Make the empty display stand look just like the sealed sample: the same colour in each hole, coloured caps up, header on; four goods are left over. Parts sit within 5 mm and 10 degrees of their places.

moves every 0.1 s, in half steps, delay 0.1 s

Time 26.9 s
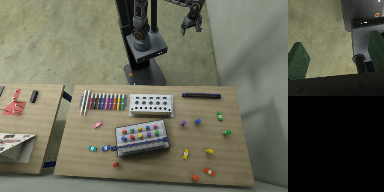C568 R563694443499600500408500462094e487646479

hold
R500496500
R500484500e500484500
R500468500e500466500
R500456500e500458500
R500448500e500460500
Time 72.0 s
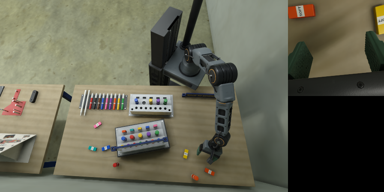C568 R580752247477586454408496538084e579653336

R550520421478508504500
R537520434482506505500
R517524453
R500526470494500500500
R493516485
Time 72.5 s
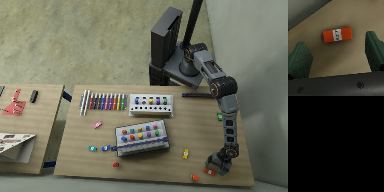C568 R589758230472577443410499544084e587672328

R496506496
hold
hold
R493516489
R487530479
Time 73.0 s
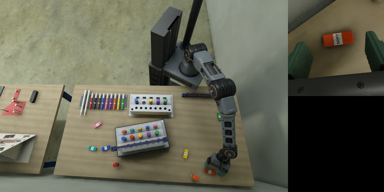C568 R589759229472577442410500543084e587675327

R488534475500502500500
R490528477500502502485
R491522483
R495516490
R498508494
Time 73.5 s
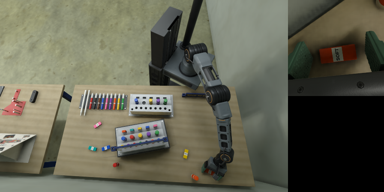C568 R586767223471577443410499544084e585687324

hold
hold
R500498500500500498460
R500498500500500500460
R498500500500500500460
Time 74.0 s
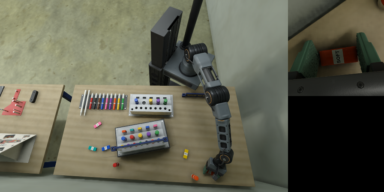C568 R586768222471577443410500544058e585689324

R500500500500500500490
R500500502500500500490
R500500500500500500490
R500500500
hold
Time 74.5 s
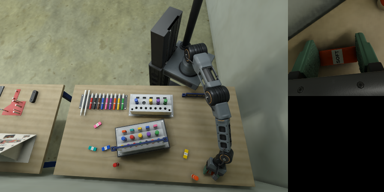C568 R585768223471577443410499544057e585689324

hold
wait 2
R500480500
R500462502500498500500
R501462508500490500500
R501476516502480502500
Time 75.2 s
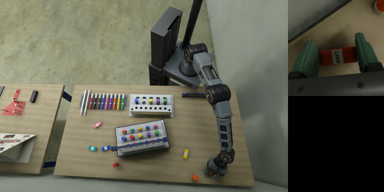C568 R586763223472577442410500543057e585685325

R502486526502470504500
R503490536502466502500
R503494540504464502500
R503498540504462502500
R501502542502462502500
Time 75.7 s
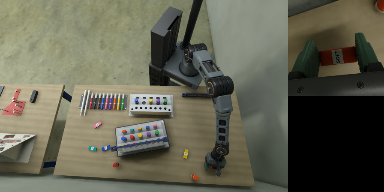C568 R586759231489577438401496514057e582669328

R501500544502462502500
R503500546504462502500
R503502548504464502500
R503502548502464502500
R501502548502462502500
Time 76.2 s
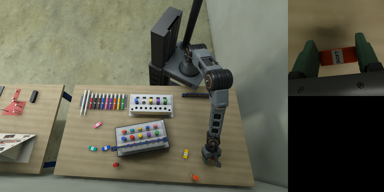C568 R587759244509579439403494478057e577659332

R500502550502462500500
R500502552504462500500
R500502552502462502500
R500502552502462500500
R500500550502464500500
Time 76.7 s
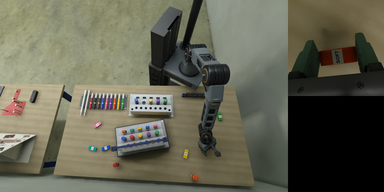C568 R587760258529580447417494444057e572653336

R500500550502464500500
R498502552502462500500
R498502552502462500500
R498500552502462500500
R498500552502462500500
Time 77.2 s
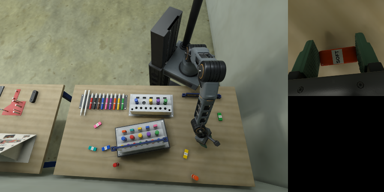C568 R587760272546580462442495419057e567649338

R496502552502462500500
R496500552502462500500
R498500552502462498500
R496500552502462498500
R494502552502462498500
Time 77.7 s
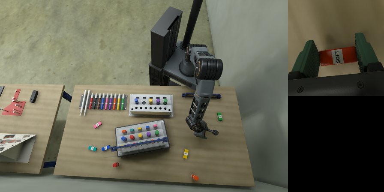C568 R586760287557580482475496403057e563647340

R495502550502464498500
R495502550502464500500
R495500550502462500500
R493500550502462498500
R493500550502462498500
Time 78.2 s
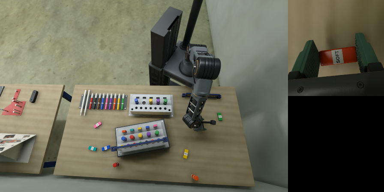C568 R584760301560580504510498401057e561647341

R493500548502462498500
R491500547504462498500
R491500545504462498500
R491500545502464498500
R489500545504464498500
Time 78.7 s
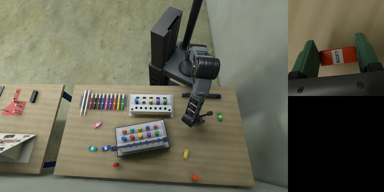C568 R582760314556578528545499411057e560646341

R489500543504464498500
R491504537502468498500
R492510530502476498500
R495522516502486498500
R498530506502494500500
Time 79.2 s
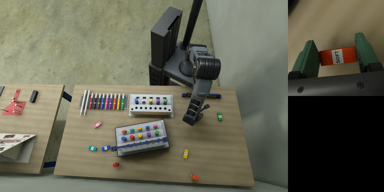C568 R579761324547576544568500426057e561647340

R500528500
R502520500
R500510500
R500504500
hold
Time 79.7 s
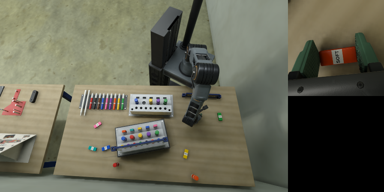C568 R579767324547576545569501427057e561652337

hold
R500500500500500500516
hold
hold
hold
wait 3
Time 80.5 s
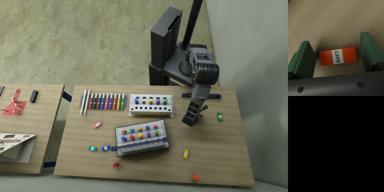C568 R579767324547576545569501427073e561652337

hold
R491484491
R481468481
R474464474496498502500
R474468470492498503500
R478480466483496507500
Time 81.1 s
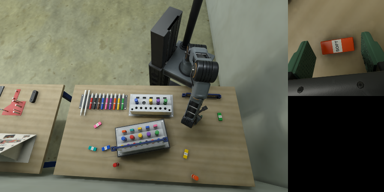C568 R575762320546577544569500428073e559649339

R482496465475494510477
R485504463471492514500
R485506461467492516500
R485506459467492514500
R485504459467492514500
